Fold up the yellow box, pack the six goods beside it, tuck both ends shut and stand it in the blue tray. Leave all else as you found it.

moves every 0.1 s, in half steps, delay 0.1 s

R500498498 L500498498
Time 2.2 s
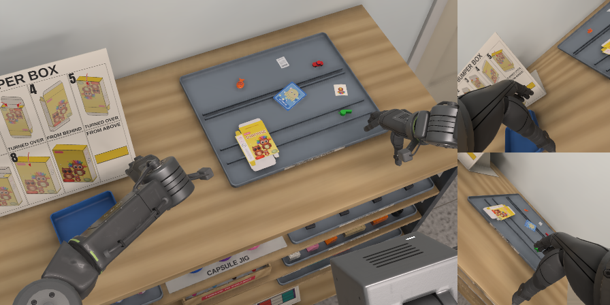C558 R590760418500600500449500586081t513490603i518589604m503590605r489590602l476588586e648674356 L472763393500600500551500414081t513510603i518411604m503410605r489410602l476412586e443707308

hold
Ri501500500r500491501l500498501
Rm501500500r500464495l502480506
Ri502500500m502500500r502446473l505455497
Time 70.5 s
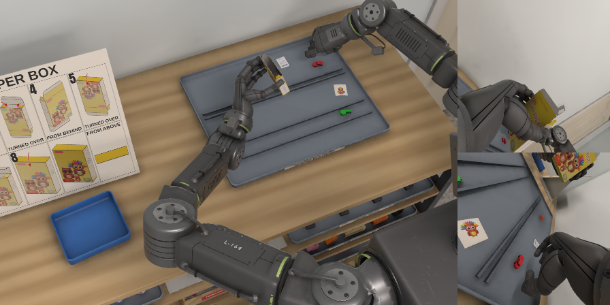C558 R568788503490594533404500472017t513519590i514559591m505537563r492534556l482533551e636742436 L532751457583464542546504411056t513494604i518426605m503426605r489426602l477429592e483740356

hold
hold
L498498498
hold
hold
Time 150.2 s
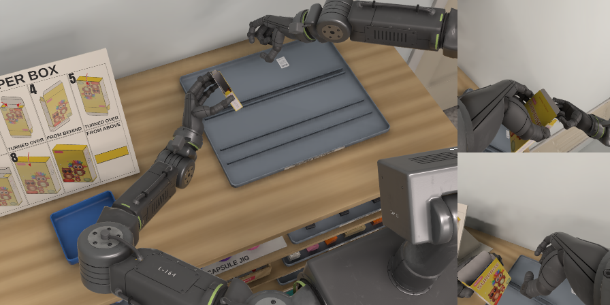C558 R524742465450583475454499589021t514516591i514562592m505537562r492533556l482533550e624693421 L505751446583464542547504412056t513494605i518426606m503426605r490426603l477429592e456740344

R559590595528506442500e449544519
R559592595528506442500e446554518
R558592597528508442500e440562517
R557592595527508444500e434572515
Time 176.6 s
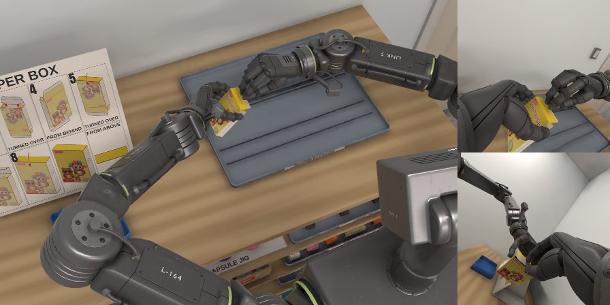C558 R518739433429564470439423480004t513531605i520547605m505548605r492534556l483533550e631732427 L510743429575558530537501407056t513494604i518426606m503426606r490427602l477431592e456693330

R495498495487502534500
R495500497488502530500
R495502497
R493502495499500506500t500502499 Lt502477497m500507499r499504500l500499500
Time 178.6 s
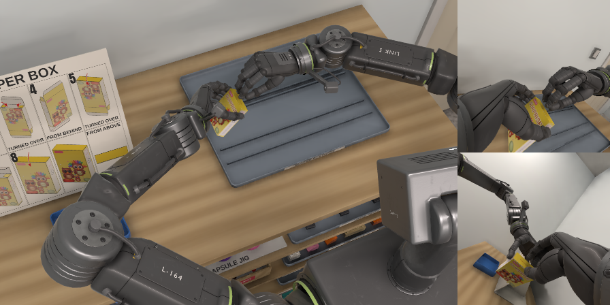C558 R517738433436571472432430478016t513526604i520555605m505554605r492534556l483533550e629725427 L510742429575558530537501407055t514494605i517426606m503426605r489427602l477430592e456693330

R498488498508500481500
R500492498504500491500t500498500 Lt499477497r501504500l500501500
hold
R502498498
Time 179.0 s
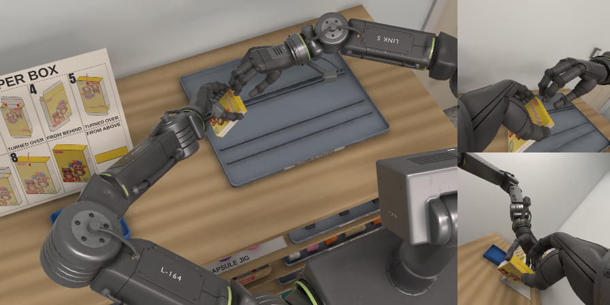C558 R516736433446581476424441474034t513517604i520562605m505563605r492534556l483533550e627715427 L510743429575558530537501407055t514494605i517426606m503426605r489427602l477430592e456693330

hold
R500502498
R491514492495500503500
R482528488493500505500
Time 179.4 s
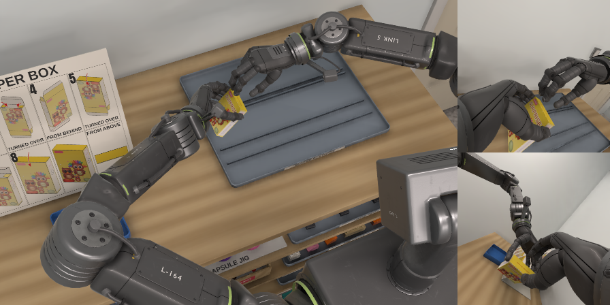C558 R516736433446581476424441474034t513516604i520562605m505563605r492534556l483533550e627715427 L510742429575558530537501407055t514494604i518426606m503426605r490427602l477431592e456693330

R476538487491500506500
R476540487490500508500
R484528491
hold
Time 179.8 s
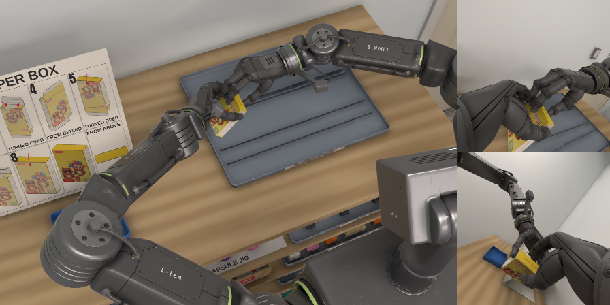C558 R512743430443577471426437477034t513516604i520562605m505563605r492534556l483533550e623722428 L510743429575558530537501407055t514494604i518426606m503426605r490427602l477431592e456693330

R499502496
Rt500503500i500497500m500498500
Rt500505500i500495500m500496500
Rm500496500
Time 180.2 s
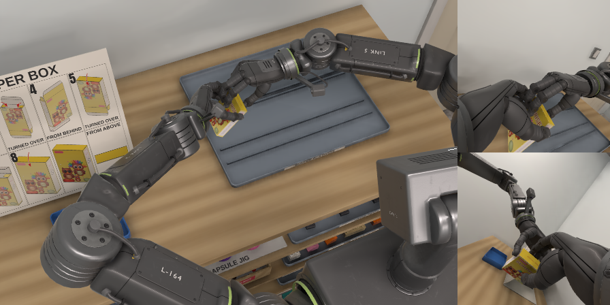C558 R511743430443576471426436478032t513517604i520561605m505562605r492534556l483533550e623722428 L510742429575558530537501407055t514494604i518426606m503426605r490427602l477431592e456693330

Rt500504500i500495500m500496500
Rt500503500i500495500m500496500
Rt500503500i500495500m500496500
Rt500503500i500495500m500496500
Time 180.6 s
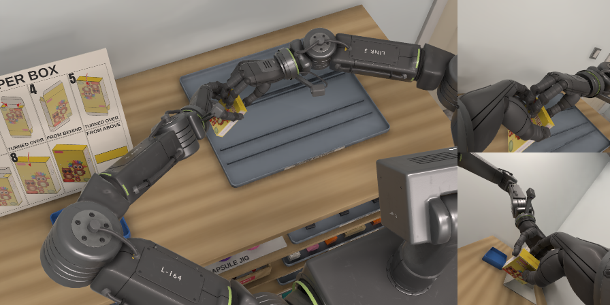C558 R511743430443576471426436478020t513523604i520554605m505556605r492534556l483533550e623722428 L510743429575558530537501407055t514494604i518426606m503426605r490427602l477431592e456693330

Rt500503500i500495500m500496500
Rt500501500i499500500m500496500
Rt500499500m500496500
Rm500498500
Rt500505499i500495499m500499499r500500499
Rt500509498i500493498m500497498r500500497l500500498
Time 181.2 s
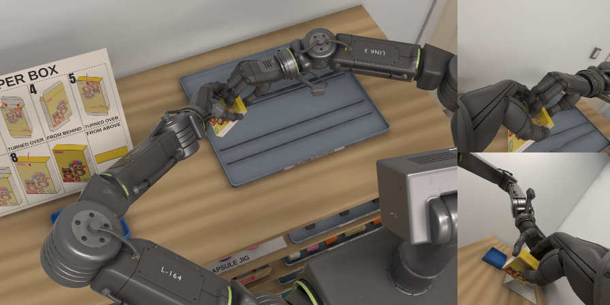C558 R511743430443576471426436478018t513522604i519553606m505552605r492534556l483533550e623722428 L510743429575558530537501407055t513494604i518426606m503426605r490427602l477431592e456693330

hold
Rl500500498
Ri499495499r500500498l500500498
Rt501507498r500500498
Rr500500498l500500498
Lt499483499i500509500m500505500r500503500
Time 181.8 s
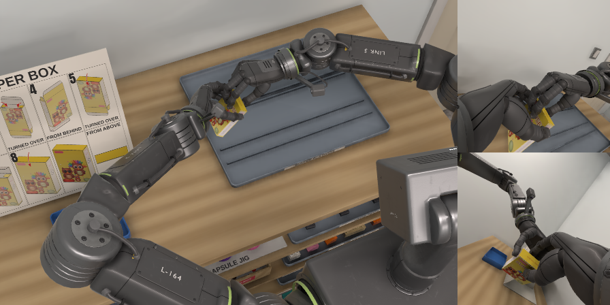C558 R511743430443576471426436478015t513524604i520552606m506552605r492534552l482533547e623722428 L510743429575558530537501407055t513494604i518426606m503426605r490427602l477431592e456693330

Rr500500498l500500498 Lt500494500i500503500m500502500r500501500
Lt500501500i500499500m500499500r500499500l500499500
Lt500501500i500498500l500498500
Lt500501500i500498500m500498500r500498500l500497500
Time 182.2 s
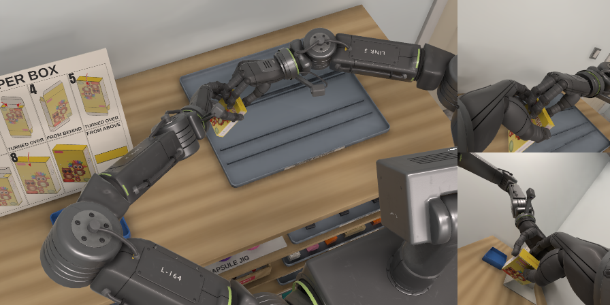C558 R511743430443576471426436478015t513524604i520551606m506552605r492534550l482533545e623722428 L510743429575558530537501407059t513496604i518425606m503425605r490426602l477430592e456693330

Ri499494498r499501499l500501499 Lt500502500i500498500m500497500r500497500
Lt500506500i500494500m500494500r500494500l500495499
Lt500507500i500493500r500494500l500492498
Lt500505500i500496500m500496500r500495500
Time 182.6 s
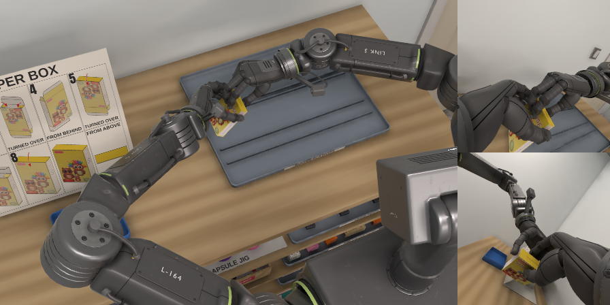C558 R511743430443576471426436478015t513524604i520551606m506552605r491534549l482534544e623722428 L510742429575558530537501407064t513499605i518422606m503422606r490423602l477427592e456693330

Li500500499
Ll500497499
Lt500499500e496512501
Le488528500
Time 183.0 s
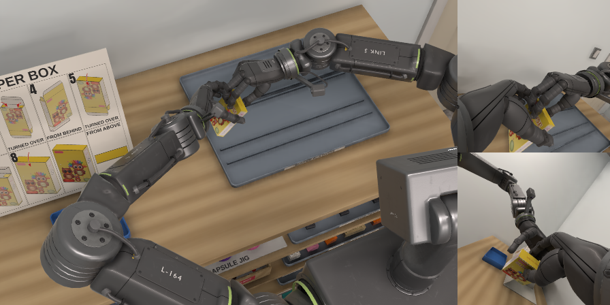C558 R511743430443576471426436478015t513524604i520551605m506552605r491535549l482534544e623722428 L510742429575558530537501407073t513504604i518419605m503418606r490418602l477419590e456693330

Le478548496
Le474562495
Rm499498500r500501499 Le474576497
Le476584497
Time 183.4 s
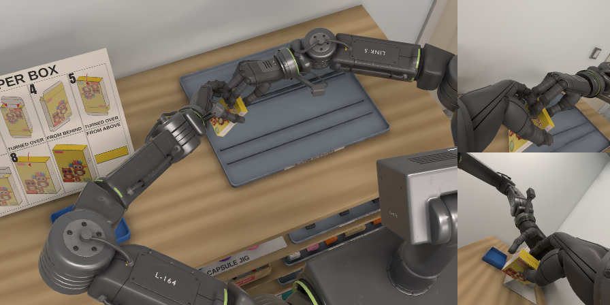C558 R511743430443576471426436478015t513524604i520551605m506552605r491535549l482534544e623722428 L510742429575558530537501407072t513503605i518418605m503418606r490418602l477418589e453700329

Le480586498
Le486582499
Le490582500
L502498498e495580505
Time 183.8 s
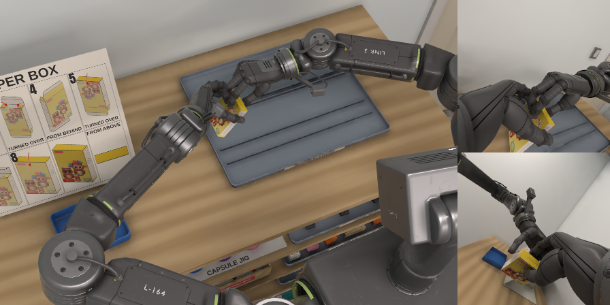C558 R511743430443576471426436478015t513524604i520551605m505552605r491535548l482534544e623722428 L510743429575559530537501407072t513503605i518418605m503418606r490418602l477418589e449714328

hold
Re498502500 Le504582509
L500496498e507590507
L484486491e506580499
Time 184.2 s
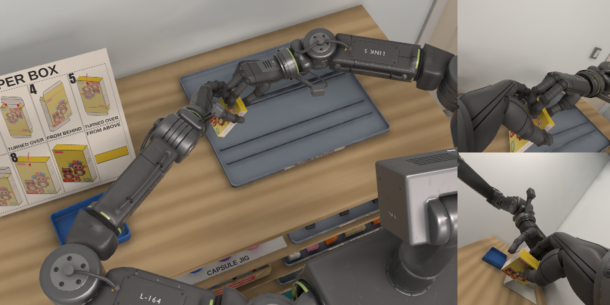C558 R511743430443577471426436478015t513524604i520551605m505552605r491535548l482534544e623723428 L510742429575559530537501407072t513503605i518418605m503418606r490418602l477418589e448725329

L462472484e498536479
L444472475
R502498498 L431486470
R512514523505504485500 L420526464
